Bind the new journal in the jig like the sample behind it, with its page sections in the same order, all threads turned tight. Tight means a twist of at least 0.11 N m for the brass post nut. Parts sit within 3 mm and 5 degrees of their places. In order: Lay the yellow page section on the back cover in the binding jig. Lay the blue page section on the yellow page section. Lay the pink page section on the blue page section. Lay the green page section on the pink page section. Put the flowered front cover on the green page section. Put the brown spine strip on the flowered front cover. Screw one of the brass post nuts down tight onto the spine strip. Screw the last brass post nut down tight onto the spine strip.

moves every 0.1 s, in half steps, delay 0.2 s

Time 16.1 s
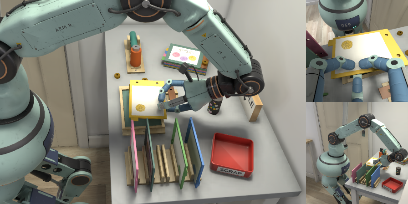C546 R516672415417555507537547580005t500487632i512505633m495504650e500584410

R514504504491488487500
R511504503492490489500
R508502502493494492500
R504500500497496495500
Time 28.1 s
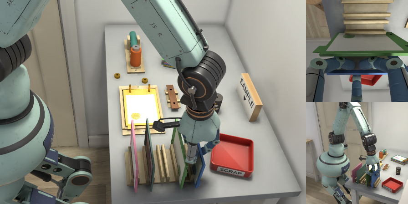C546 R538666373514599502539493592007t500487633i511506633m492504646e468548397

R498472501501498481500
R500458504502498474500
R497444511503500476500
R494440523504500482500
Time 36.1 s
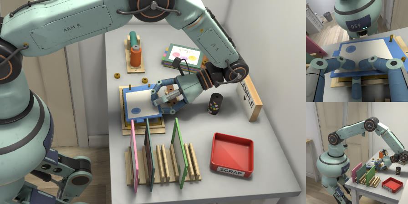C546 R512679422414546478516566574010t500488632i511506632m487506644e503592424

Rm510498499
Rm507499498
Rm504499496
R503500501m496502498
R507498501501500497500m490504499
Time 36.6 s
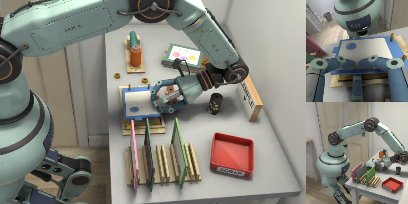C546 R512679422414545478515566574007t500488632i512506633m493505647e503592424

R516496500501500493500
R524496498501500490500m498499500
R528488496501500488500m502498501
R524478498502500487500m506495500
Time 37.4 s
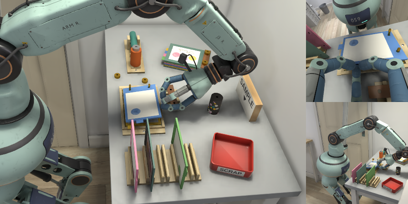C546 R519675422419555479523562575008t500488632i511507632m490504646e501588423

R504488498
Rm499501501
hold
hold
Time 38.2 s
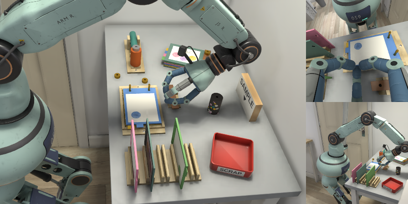C546 R519668420425564480529557577008t500488632i511507632m490505640e497580421

R456452444527488453500m500500498
R455454438526488452500
R456460431521490455500
R458468423516492455500
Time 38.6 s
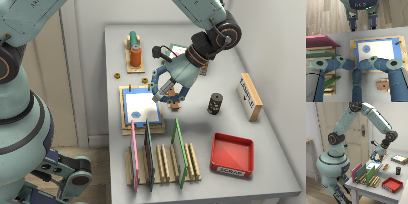C546 R511660409450586489536532588009t500488632i511507632m489506633e479555414

R461476412512494455500
R464480404509496454500
R470490403507498458500
R477498408503500464500
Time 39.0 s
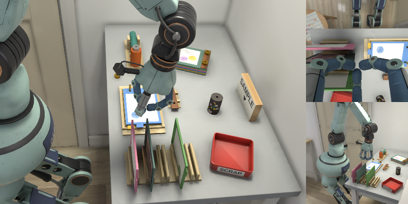C546 R503654392483599499538508592009t500488632i511507632m489506633e451538407

R490506419501502472500
R499512430501500477500
R502512453501500486500
R501510472501500493500
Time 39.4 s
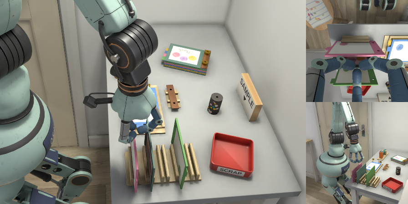C546 R500653374507600501539496592009t500488632i511507632m489506633e439535407

R501506488499500498500
hold
hold
Rm507496502
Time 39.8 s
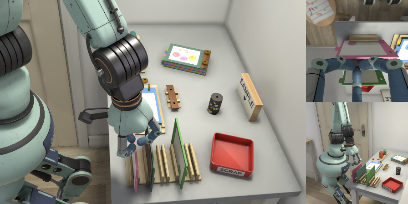C546 R500655367514599502538493592009t500488632i511507632m489506633e440535405

Rm503498503
Rm501499504
Rm497502505
Rm496502505
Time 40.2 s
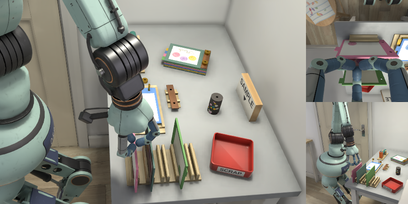C546 R500655367514599502538493592006t500488632i511507632m493504635e440535405

Rm496502505
Rm496503505
Rm496503505
Rm496502504
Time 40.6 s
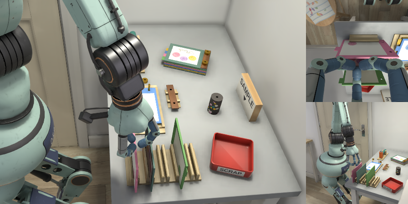C546 R500655367514599502538493592009t500488632i511507632m488507642e440535405

hold
hold
R501504502
R501512502
R498520501
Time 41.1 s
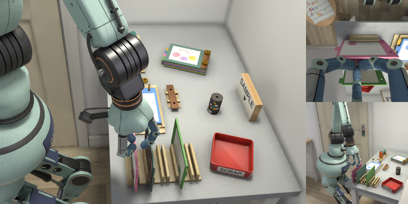C546 R500655367514599502538493592013t500488632i511507632m483509646e440535405

R496526502
R498528501
R501528502
R503526501
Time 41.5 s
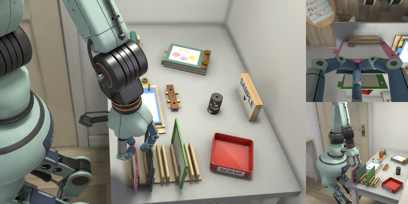C546 R500659367514599502538493592013t500488632i511507632m483509647e443536404

R503524501
R504522498
R504518500
Ri501500501m496503502
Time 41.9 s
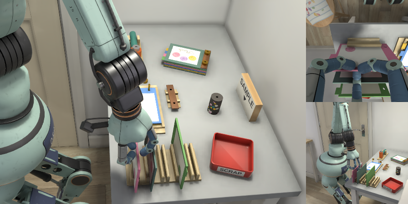C546 R500664368514599502538493592011t500488632i508506630m484509646e446537401

Rm493505503
Rm490508503
Rm487510503
Rm502501502
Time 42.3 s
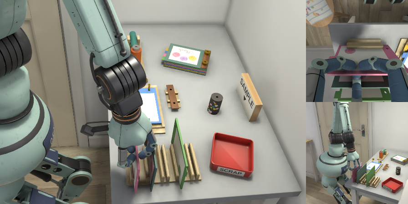C546 R500667368514599502538493592010t500488632i510506632m486507646e448538401

Rm511496499
hold
Rm509496498
hold
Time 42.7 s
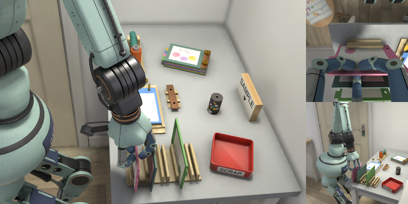C546 R500667368515599502538493592009t500488632i510506633m488508647e448538401

Rm507497498
Rm508496498
Rm509496497
Rm509496497
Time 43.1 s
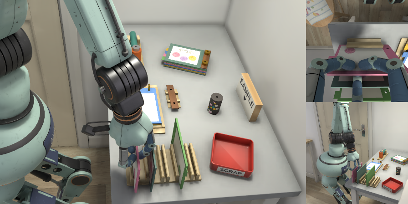C546 R500667368514599502538493592007t500488632i511506633m492506648e448538401

Rm510496497
hold
hold
R499494498500500496500
R499486498500500491500
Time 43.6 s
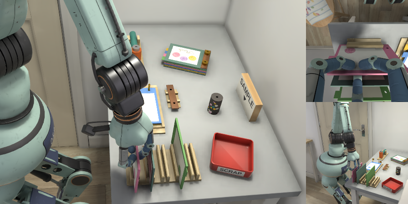C546 R500667368514599502538493592007t500487633i511506633m493506650e448538401

R498472501502500487500
R498458505503498485500
R498446513501498490500
R498440526
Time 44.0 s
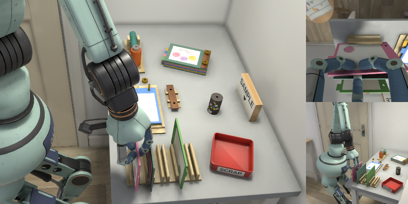C546 R500662368522598503537489592007t500487632i511506633m493506650e444536403

R497440549500500509500
R498446567498500522500m508496497
R499454582497500529500
R502466592495500532500m509496497
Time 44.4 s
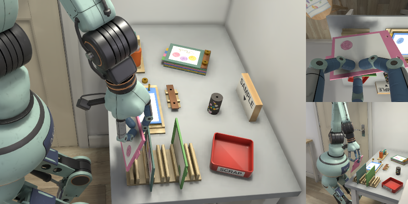C546 R500649376520598503537490592006t500488632i512506633m495505649e432533410

R508480594495500537500
R513496586495500541500
R520512580495500546500
R526526570496502548500
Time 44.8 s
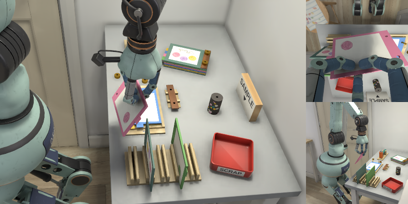C546 R500643395495600499538503592005t500487632i512505633m496505650e430533411

R530540559497506549500
R533550548498510551500
R535560531499516548500
R536568521499520548500
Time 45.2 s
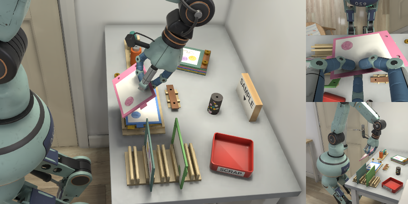C546 R505649410459591496537521591006t500487632i512505633m496505650e455540410

R536570512498520547500
R535568510496518543500
R529558507495516537500
R522546506496512530500
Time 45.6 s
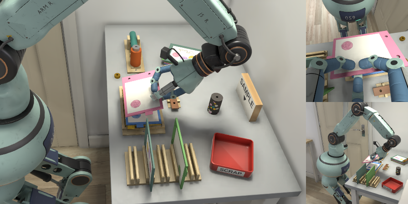C546 R512663414429570503539536585006t500487632i512505633m496505650e486562411

R514532504499508519500
R508520502499504510500
R504508500
R500502500
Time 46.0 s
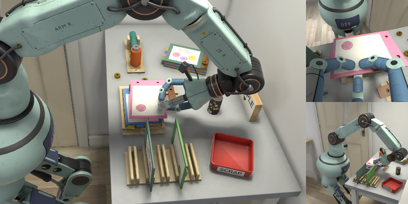C546 R516672415417555507537546581006t500487632i512505633m496505650e500582411

R500500500500500500500
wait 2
R503500501499498498500
R505502502496494497500
R511502503492490493500
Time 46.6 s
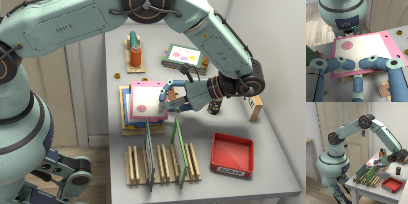C546 R517672415416554507537547580006t500487632i512505633m496505650e501584411

R512504505491488491500
R509504504493488492500
R507502501495492496500
R504500500
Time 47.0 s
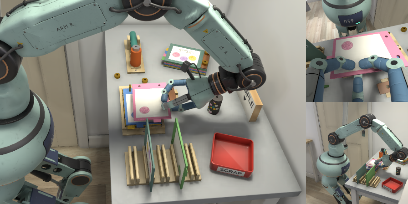C546 R519673416419558499534549580006t500487632i512505633m496505650e501584413

hold
hold
R496500505
R492500507
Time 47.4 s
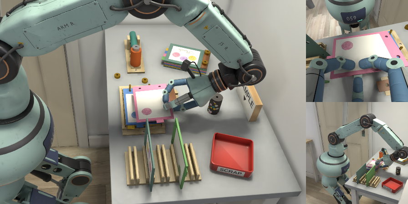C546 R520673416420559495532550580006t500487632i512505633m496505650e501584415

R487502509499498503500
R483502514
R480502518497500504500
R480500518498500505500
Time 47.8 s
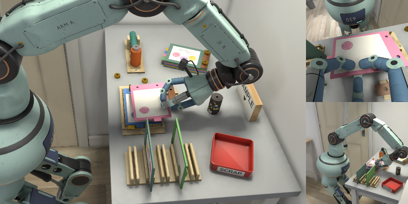C546 R518673417419559494531551580006t500487632i512505633m496505650e500583415

R482502517
R484504513499500503500
R490504507
R496506505
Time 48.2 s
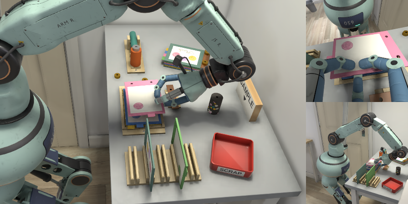C546 R513674421418556493529552580006t500487632i512505633m496505650e499582418

R498506501
R500506500
R500506500
R500506500
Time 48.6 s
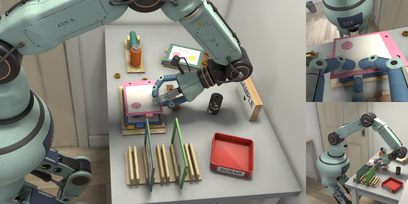C546 R512675422417556493529553580006t500487632i512505633m496505650e499583418

R501506497
hold
R502504499
R503504501
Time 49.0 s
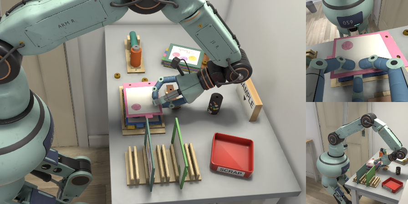C546 R512676422417556493529553580006t500487632i512505633m496505650e500584418

R501504502497500499500
R499504503
hold
R498502501
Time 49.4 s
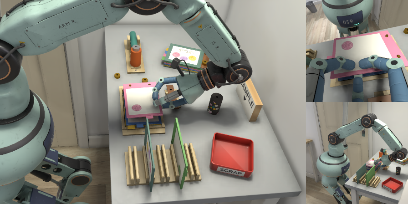C546 R513677422417556493529553579006t500487632i512505633m496505650e500584419

R498504501498500501500
R497504499
R499504498m509496496
R501502497499500498500m510496496
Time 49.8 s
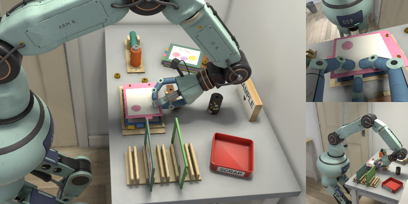C546 R512678422417556492529554579006t500487632i513505633m496505650e500585419

R500504500
R501502502498500501500m510495496
R501502502498500501500
hold
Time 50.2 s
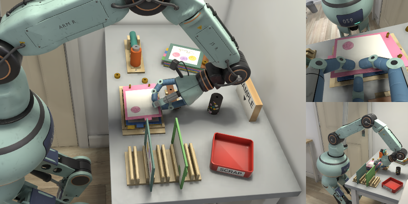C546 R512679422418556492529555578006t500488632i513505633m497506651e500585419

hold
hold
Rm490503501
Rm489502501
Rm489501501
